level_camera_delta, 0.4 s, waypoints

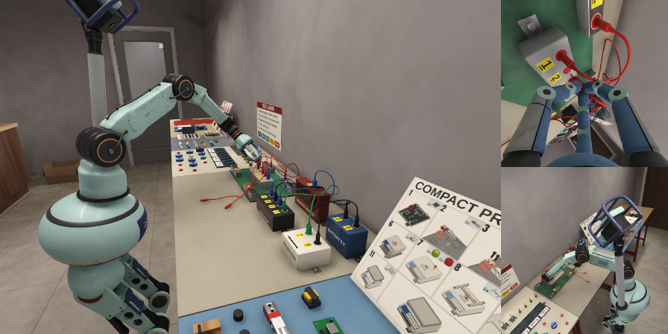R 34 394 1260, 65 68 -35, 59 -74 -33, 5, tips 0 -14 147, 8 2 145, -9 3 146. Base. Camera 499, 0 33 94, 100 1 0

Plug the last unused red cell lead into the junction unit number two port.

R501512496497500496495i492499496m508499496 B500500500
